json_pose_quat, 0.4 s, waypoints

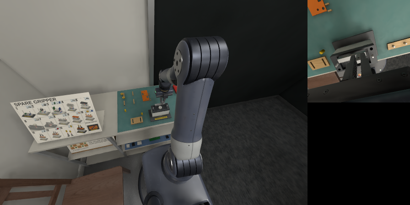R 458 -25 152, 1 1 -100, -1 -100 -1, 12. Base. Head -13 52. Camera 14 151 732, 60 -15 -79, -23 -97 1
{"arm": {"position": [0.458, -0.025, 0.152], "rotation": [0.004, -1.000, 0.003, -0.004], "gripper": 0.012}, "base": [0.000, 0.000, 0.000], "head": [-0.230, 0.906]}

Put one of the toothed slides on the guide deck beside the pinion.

{"arm": {"position": [0.457, -0.029, 0.144], "rotation": [0.052, -0.999, 0.004, -0.004], "gripper": 0.000}}
